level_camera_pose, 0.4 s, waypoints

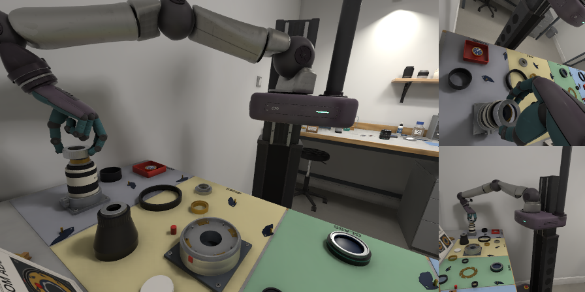R -315 141 431, -9 99 -4, 91 10 40, 44, tips 15 15 125, 24 75 125, 6 75 125, -10 43 56, -22 42 51. Base. Camera 281, 2 26 97, 100 -6 0
R421535358491599496591510540044t500500500i500500500m500500500r500500500l500500500 B500500500

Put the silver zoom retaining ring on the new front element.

R422538358491599496591510540029t502523496i499489498m500489497
